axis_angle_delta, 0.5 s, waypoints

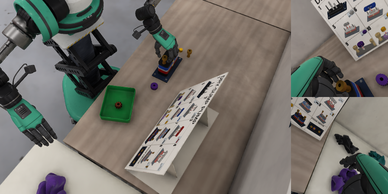R 462 -480 207, 0 0 -100, 100 0 0, 96, tips 15 -12 123, 21 106 124, 4 106 125, -13 107 122, -28 104 102. L 535 94 133, 3 1 -100, -98 -21 -3, 31, tips 15 -22 124, 21 -70 125, 4 -67 124, -12 -70 121, -27 -74 109. Base. Camera 954 -507 997, -34 39 -86, 74 67 1

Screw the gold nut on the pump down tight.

right position: 0.0 0.0 0.0; rotation: -0.95 -0.31 0.02 0.1; thumb: 0.0 0.0 0.0
left position: 0.0 0.2 0.0; rotation: 0.14 -0.09 0.99 0.1; gripper: 3.4; thumb: 0.0 0.1 0.0; index: 0.0 0.0 0.0; middle: 0.0 -0.4 0.2; ring: 0.0 -0.1 0.0; little: 0.0 0.0 0.0
base: 0.0 0.1 0.1
